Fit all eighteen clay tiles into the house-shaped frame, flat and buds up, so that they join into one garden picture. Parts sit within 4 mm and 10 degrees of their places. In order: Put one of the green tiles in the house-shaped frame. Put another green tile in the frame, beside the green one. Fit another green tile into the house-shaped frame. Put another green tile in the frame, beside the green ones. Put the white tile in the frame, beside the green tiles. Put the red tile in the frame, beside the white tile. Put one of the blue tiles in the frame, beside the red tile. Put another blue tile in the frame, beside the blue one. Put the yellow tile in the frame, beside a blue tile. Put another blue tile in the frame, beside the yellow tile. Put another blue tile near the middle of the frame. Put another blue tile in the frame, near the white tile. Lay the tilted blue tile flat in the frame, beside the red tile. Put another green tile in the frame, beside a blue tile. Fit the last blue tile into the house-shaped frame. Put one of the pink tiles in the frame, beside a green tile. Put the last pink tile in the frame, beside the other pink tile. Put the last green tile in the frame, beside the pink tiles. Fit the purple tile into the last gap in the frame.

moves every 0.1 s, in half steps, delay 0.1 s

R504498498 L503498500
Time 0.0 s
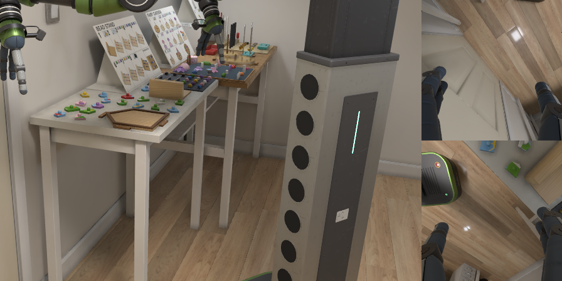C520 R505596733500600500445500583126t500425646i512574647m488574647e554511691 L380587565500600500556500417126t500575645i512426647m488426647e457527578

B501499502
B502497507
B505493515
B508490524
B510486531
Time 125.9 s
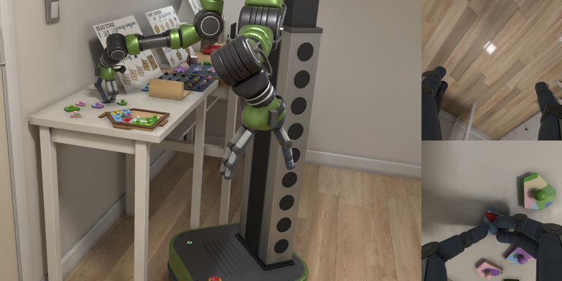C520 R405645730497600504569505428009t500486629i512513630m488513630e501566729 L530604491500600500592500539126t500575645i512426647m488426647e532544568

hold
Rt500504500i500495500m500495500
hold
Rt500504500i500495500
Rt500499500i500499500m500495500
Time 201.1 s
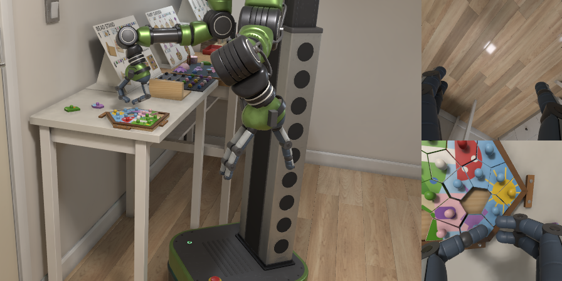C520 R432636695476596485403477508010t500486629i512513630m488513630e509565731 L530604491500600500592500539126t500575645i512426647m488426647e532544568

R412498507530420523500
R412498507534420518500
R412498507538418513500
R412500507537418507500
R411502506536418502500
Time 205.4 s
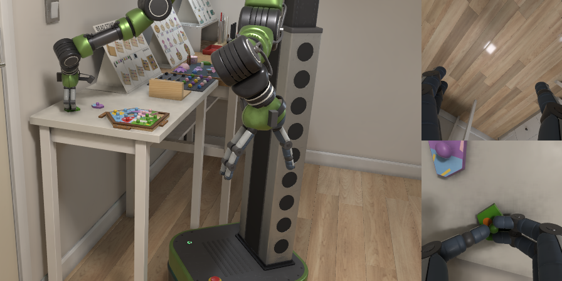C520 R380645699499600505515505401003t500489628i512510630m488508630e453549708 L530604490500600500592500539126t500575645i512426647m488426647e532544568

R502498504
R503494502
R503488502
R502482501
R503482502m500499500
hold
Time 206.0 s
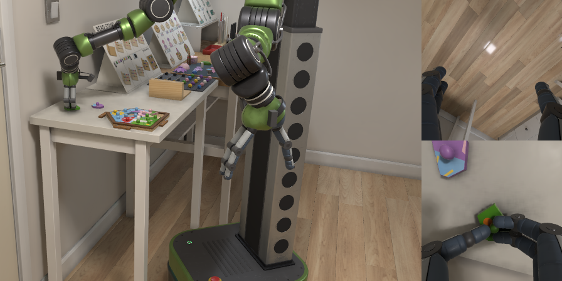C520 R380643699499600505515505401003t500490629i512510631m488508630e455550709 L530604490500600500592500539126t500575645i512426647m488426647e532544568

R502494504
hold
hold
hold
R502488501
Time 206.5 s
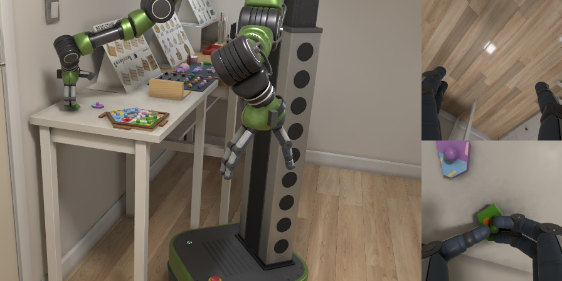C520 R380642699499600505515505401002t500490629i512510631m488508630e456551709 L530604490500600500592500539126t500575645i512426647m488426647e532544568

R504476501
R518466499500496500500
R540462497500492500500
R576464494500484500500
R606468492500476500500
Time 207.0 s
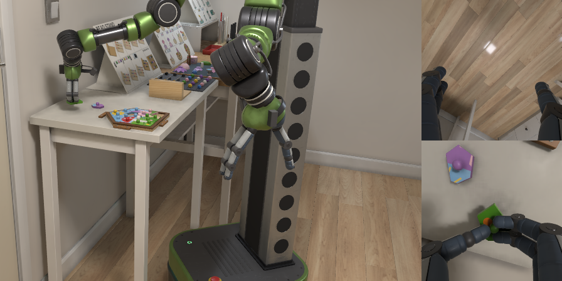C520 R383637698499600505518505402002t500490629i512510631m488508630e461554711 L530604490500600500592500539126t500575645i512426647m488426647e532544568

R631476488500470500500
R641482488500466500500
R647488487500466500500
R647492487500466497500
R648498485500466497500
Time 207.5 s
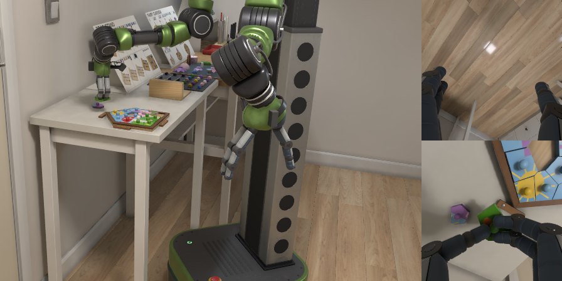C520 R411632695497600505539506408002t500490629i512510631m488508630e489564721 L531604491500600500592500539126t500575645i512426647m488426647e532544568

R648502485500464497500
R648506485500464500500
R645510486500466500500
R637514487498468499500
R623520489500472497500
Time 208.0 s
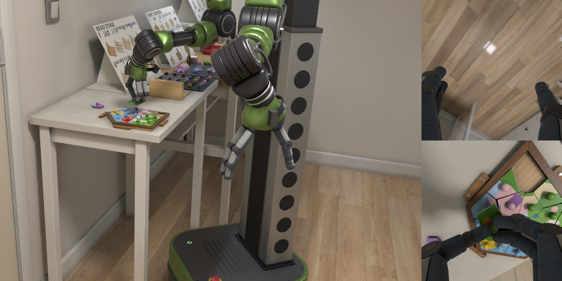C520 R442633691496600505561506421002t500490629i512510631m488508630e510565737 L530604491500600500592500539126t500575645i512426647m488426647e532544568

R598526493500476497500
R572530494498482499500
R544530498
R523528500
hold
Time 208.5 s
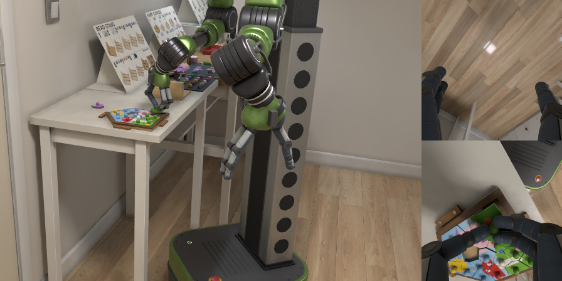C520 R459638689496600504572506431002t500490629i512510631m488508630e513563749 L530604491500600500592500539126t500575645i512426647m488426647e532544568

hold
R502502501
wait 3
R500500503500500497500
R502502501498500496500t500502499
R502504501496500495500
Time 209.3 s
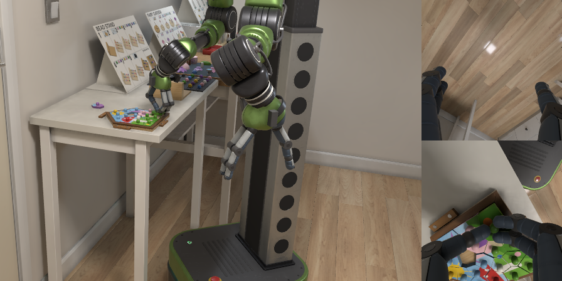C520 R460640689496600504572505431002t500490629i512510631m488508630e513563749 L530604491500600500592500539126t500575645i512426647m488426647e532544568

R502506501i500498499
R500506503
R499504502500500500500
R499504502
R499504502
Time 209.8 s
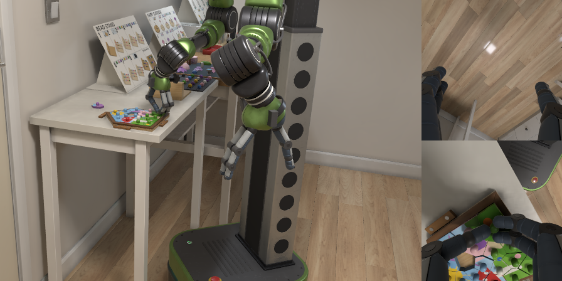C520 R460641689499600502572502431002t500490628i512510630m488508630e513563749 L530604491500600500592500539126t500575645i512426647m488426647e532544568

R500506503
R502506501
R502506501
R502504501
R502504501
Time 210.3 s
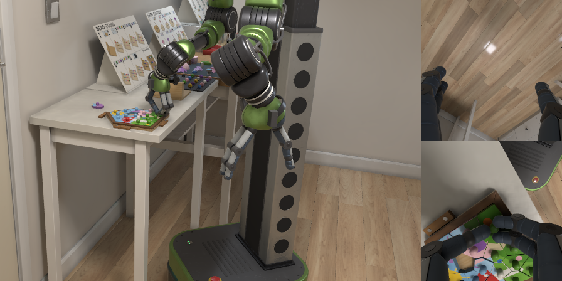C520 R460642689499600502572503430002t500490628i512510630m488508630e513563748 L530604491500600500592500539126t500575645i512426647m488426647e532544568

Rt500501500
hold
hold
Ri500499500
Rt500500499i500501500
Rt500498500i500502500m500502500
R500500503t500497500i500503500m500503500
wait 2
R500496503
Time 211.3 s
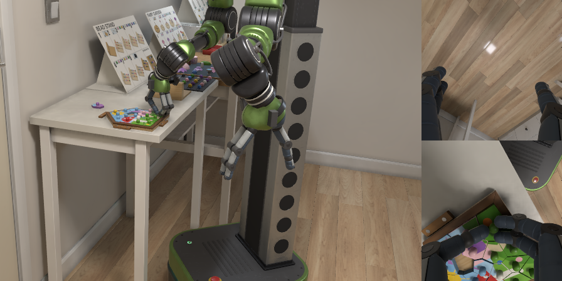C520 R460643689499600502572503431007t500487628i512512630m488510630e513563748 L530604490500600500592500539126t500575645i512426647m488426647e532544568

R500490503t500499500
R499482502m500502500
R499478502t500500501
R487476508500498500500t500500501m500502500
R465476517500496500500
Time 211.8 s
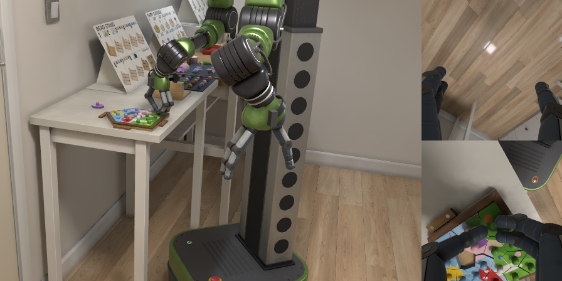C520 R460640689499600502572503431009t500486629i512513630m488512630e513563749 L530604491500600500592500539126t500575645i512426647m488426647e532544568

R434478528500490500500
R404482538500486503500
R381486546500482503500
R368492554500480503500
R359496555502480504500
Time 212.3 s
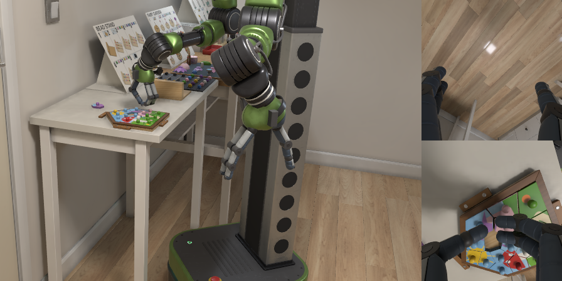C520 R442636695499600502578502437009t500486629i512513631m488513630e517563744 L530604491500600500592500539126t500575645i512426647m488426647e532544568

R357500558502480504500
R361504556501480506500
R368508554501480506500
R384510548501482506500
R403514540502486504500
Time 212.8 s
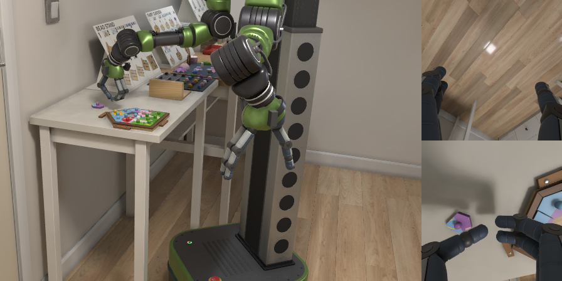C520 R413637707497600502586504449009t500486629i512513631m488513630e509565732 L530604490500600500592500539126t500575645i512426647m488426647e532544568

R430516530500490503500
R456516519
R477512510499496502500
R491506506
hold
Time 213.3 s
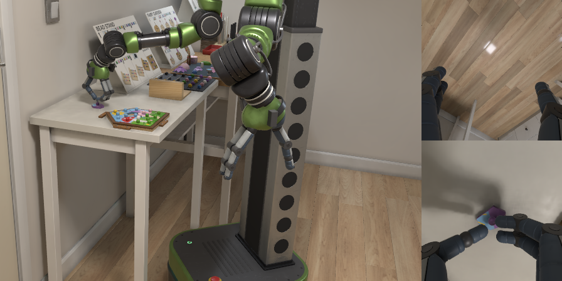C520 R401640712496600502589505455009t500486629i512513631m488513630e499566728 L530604491500600500592500539126t500575645i512426647m488426647e532544568

R500500503
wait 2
R500508503500498500500
R500516503
R500520503
R500520503
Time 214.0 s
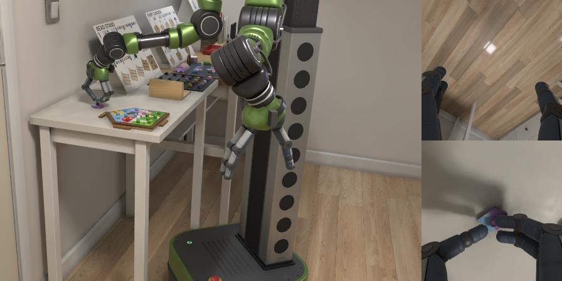C520 R400642712496600502589505455009t500486629i512513631m488513630e499566728 L530604491500600500592500539126t500575645i512426647m488426647e532544568

R500516503
R500512503
hold
R500502503
Rt500499500
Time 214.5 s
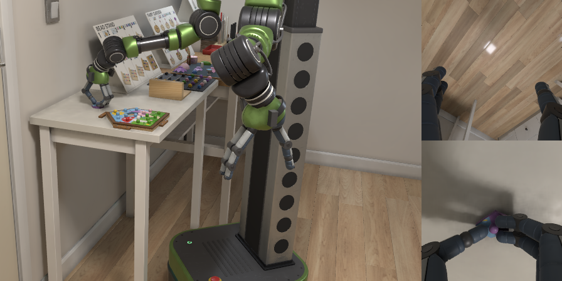C520 R400645712495600502589505456009t500487629i512513631m488513630e498566727 L530604490500600500592500539126t500575645i512426647m488426647e532544568

hold
hold
Rt500504500i500495500m500495500
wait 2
Rt500499500i500495500m500495500
Rt500499500i500499500m500498500
Rt500502499i500499499m500499499
hold
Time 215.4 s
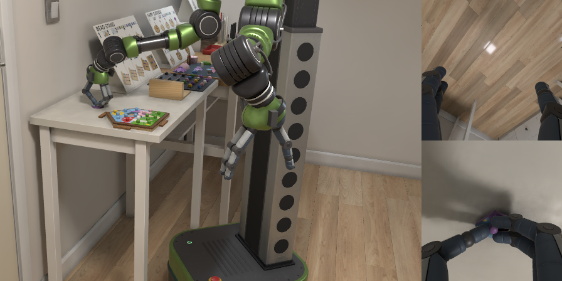C520 R400645712496600502589505456002t500489629i512508630m488508631e498566727 L530604490500600500592500539126t500575645i512426647m488426647e532544568

hold
R500498503
R502494501
R502488501
R502482501
R500482503
hold
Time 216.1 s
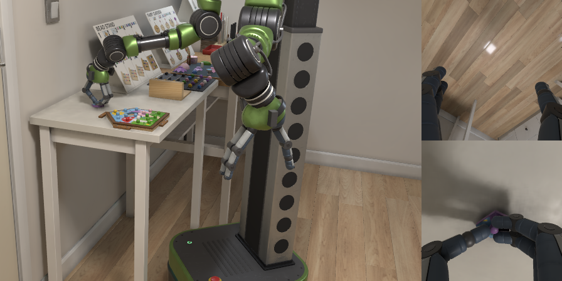C520 R400643712495600502589505456002t500489629i512509630m488509630e498566728 L530604491500600500592500539126t500575645i512426647m488426647e532544568

hold
hold
hold
R502486501
R504474498500498500500
R518460489500490500500
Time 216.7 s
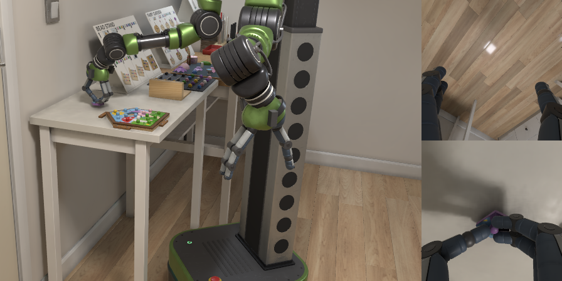C520 R400642712496600502589505456002t500489629i512509630m488509630e499566728 L530604491500600500592500539126t500575645i512426647m488426647e532544568

R539454474500478500500
R566458455500462500500
R588466438499450502500
R602480426499440502500
R609492424499438502500
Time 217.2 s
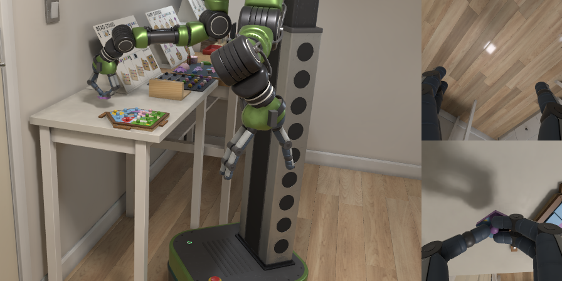C520 R409633705495600502596505473002t500489629i512509630m488509630e509565731 L530604490500600500592500539126t500575645i512426647m488426647e532544568

R606504424500438500500
R600516430498442499500
R583528439498452499500
R565536453498464499500
R539536471498478499500
